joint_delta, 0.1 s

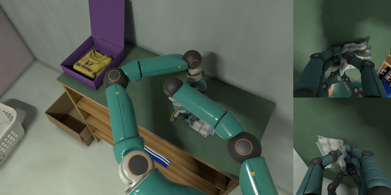R joints 147 -8 -86 45 103 -103 -12, 426 212 883, 17 -31 -94, -3 95 -32, 0, tips 0 -7 142, 12 8 145, -12 7 145. L joints 117 83 -76 99 -60 83 -41, 511 223 882, -11 -33 -94, 13 -94 31, 0, tips 0 7 143, 12 -8 145, -12 -8 145. Torso joints 323. Base. Camera -26 42 1758, 41 37 -83, 61 -79 -6

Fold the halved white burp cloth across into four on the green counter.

R503474496456497489481517t500488503i500510502m500511502 L493509503498507496487517t500512503i500491502m500491502 B500500500
